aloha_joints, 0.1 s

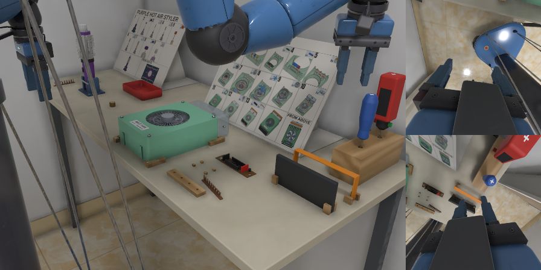R joints 44 9 107 7 -111 -51, 395 -486 241, 15 3 -99, 17 -98 0, 36. L joints 4 -26 127 0 -101 -35, 274 229 167, 0 0 -100, -52 -85 0, 94. Torso joints 805. Base. Camera -393 -468 451, 84 33 -42, 36 -93 0
[0.070, -0.449, 2.212, 0.001, -1.764, -0.615, 1.00, 0.774, 0.158, 1.863, 0.129, -1.932, -0.899, 0.38, 0.805, 0.000, 0.000, 0.000]

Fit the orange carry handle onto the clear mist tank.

[0.070, -0.449, 2.212, 0.001, -1.764, -0.615, 1.00, 0.776, 0.104, 1.862, 0.114, -1.906, -1.059, 0.38, 0.805, 0.000, 0.000, 0.000]
